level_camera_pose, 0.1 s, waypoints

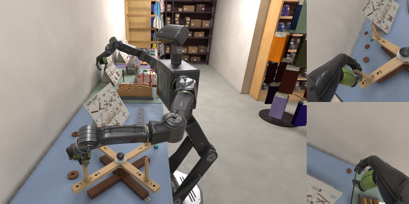R -380 397 1456, -1 100 -1, -98 -1 19, 22, tips 15 28 124, 24 65 125, 7 65 125, -10 40 66, -22 39 60. L -273 563 626, -4 100 3, 69 5 -72, 8, tips 15 -36 124, 23 -58 125, 5 -59 125, -10 -43 56, -22 -42 51. Base. Camera 772, 1 42 91, 100 -1 0
R405599614499600499402499519022t500500500i500500500m500500500r500500500l500500500 L432641407496600503569505428008t500500500i500500500m500500500r500500500l500500500 B500500500

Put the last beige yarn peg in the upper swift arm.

R405599614499600499402499519023i500501500l500501500 L432642406496600503569505428000t501491497i499504498m500505498l501502501 B501499500
